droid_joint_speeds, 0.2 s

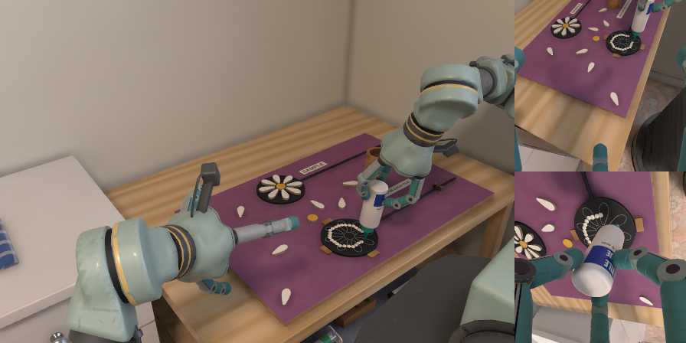R joints 94 49 -72 143 -138 125 103, 394 -193 942, 38 3 -92, -53 82 -19, 34, tips 0 -27 146, 20 10 146, -22 12 146. L joints 47 48 -15 132 -109 91 -94, 416 127 1015, 29 -83 -48, -78 -49 39, 142, tips 0 82 147, 71 -41 147, -71 -41 147. Torso joints 248. Base. Camera 12 445 1430, 64 -57 -52, -68 -73 -3

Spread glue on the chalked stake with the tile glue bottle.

[0.01, 0.00, 0.01, 0.00, 0.01, 0.01, 0.00, 0.87, 0.000, 0.000, 0.000, 0.000, 0.000, 0.000, 0.000, 0.000, 0.000, 0.00, 0.00, 0.00, 0.01, 0.00, 0.00, 0.00, 0.00, 0.000, 0.000, 0.000, 0.000, 0.000, 0.000, 0.000, 0.000, 0.000, 0.000, 0.000, 0.000, 0.00]
